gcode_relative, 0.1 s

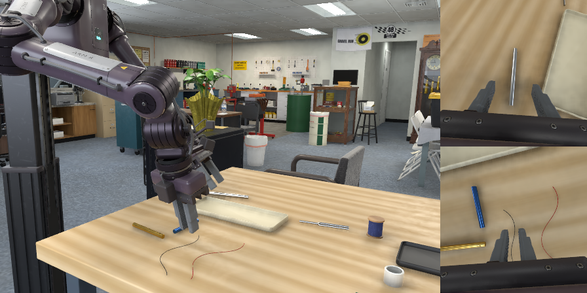R 439 -483 44, 17 19 -97, 74 -68 0, 16. L 497 -166 42, 58 -19 -79, -31 -95 0, 60. Camera 486 -1172 334, 2 98 -18, 100 -2 1

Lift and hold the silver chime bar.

T1 G91 G1 X1.8 Y1.5 Z-6.9 A-0.5 B0.4 C0.6 S15.8
T2 G91 G1 X0.4 Y0.4 Z-6.2 A0.0 B0.0 C0.0 S30.7
